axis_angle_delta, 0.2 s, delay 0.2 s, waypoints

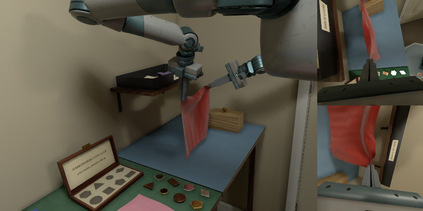R 630 -168 319, 82 38 -43, 39 18 90, 2. L 526 77 325, 34 -13 -93, -87 -41 -26, 2. Base. Camera -258 605 589, 85 -44 -30, -48 -87 -8

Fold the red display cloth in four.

right position: -4.0 -2.1 -3.7; rotation: -0.44 0.90 0.04 7.2; gripper: 0.0
left position: -4.1 -1.9 -3.8; rotation: -0.49 0.36 0.80 0.1; gripper: 0.0
base: 0.0 0.0 0.0
